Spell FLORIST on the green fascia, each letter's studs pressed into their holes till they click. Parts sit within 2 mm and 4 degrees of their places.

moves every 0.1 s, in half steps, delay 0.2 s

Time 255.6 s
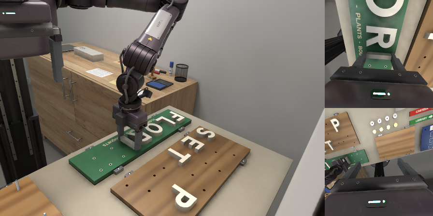C527 R444541342500600500423500436110e369439355 L482617410500600500577500436069e508512469

L496514500
L496520502
L496526502
L496528502
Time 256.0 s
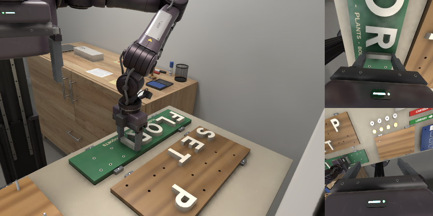C527 R444541342500600500423500436110e369438355 L482618410500600500577500436069e508512468

L496528500
hold
hold
L496516502
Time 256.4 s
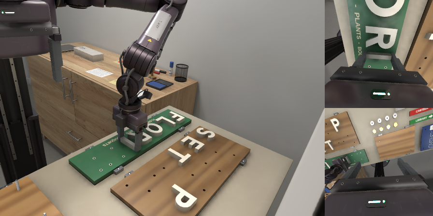C527 R443541342500600500423500436110e370439355 L482618410500600500577500436069e508513468

L496506502e500498496
L496500500
L496496500
hold
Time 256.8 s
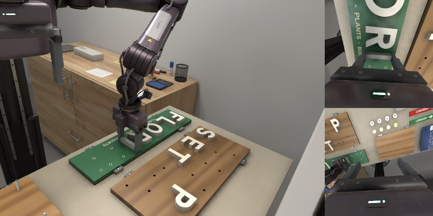C527 R444542341500600500423500436110e370439355 L482618410500600500577500436069e508512468

hold
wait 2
L496498500
L496500500500500500515
L496502500
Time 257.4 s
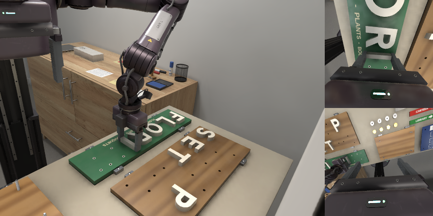C527 R444541342500600500423500436110e369439355 L482618410500600500577500436069e508512468

hold
hold
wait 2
L498494502
L498476502
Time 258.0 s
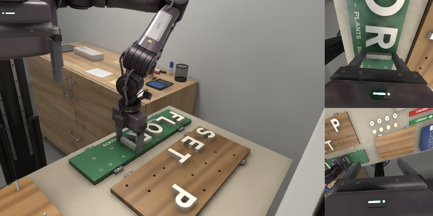C527 R444541342500600500423500436110e369439355 L482619409500600500577500436084e508512468

L502456502
L520452507
L543458517
L571474524
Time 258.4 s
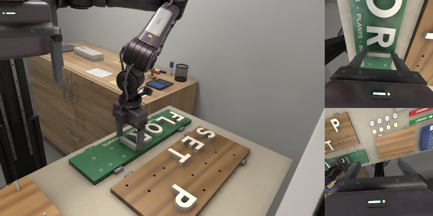C527 R444541342500600500423500436110e369439355 L482614410500600500577500436084e508511470

L590490531
L598496534
L598498534
L596498532
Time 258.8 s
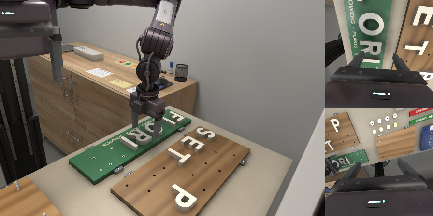C527 R444541342500600500423500436110e369439355 L497608415500600500577500436084e504508482

L594498532
L594498532e504492498
L596498534
L594498532
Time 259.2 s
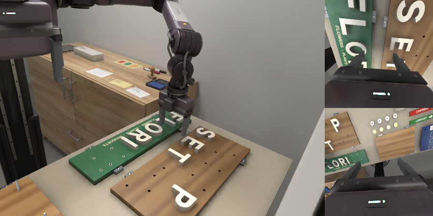C527 R444541342500600500423500436110e369439355 L520608422499600500577500436084e502508487

L586500531
L571504524
L553512519
L529516510
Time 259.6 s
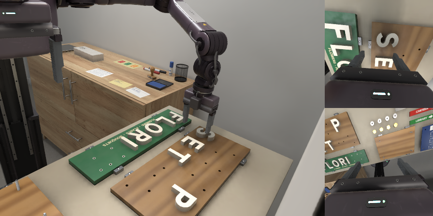C527 R444542342500600500423500436110e369438355 L541608429499600500577500436084e503507485

L510514505
L500508502
hold
hold
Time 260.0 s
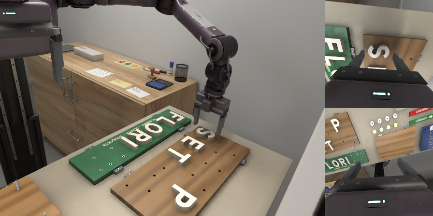C527 R444542342500600500423500436110e369438355 L549612432500600500577500436084e504508481

hold
L496508500
L496520500
L496524500
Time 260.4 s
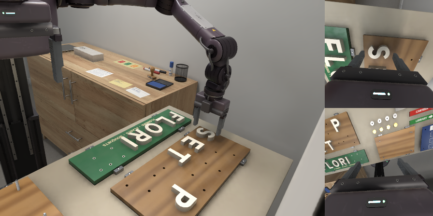C527 R444541342500600500423500436110e369438355 L549612432500600500577500436084e504508481

L496522500
L498514500
L496508502
hold
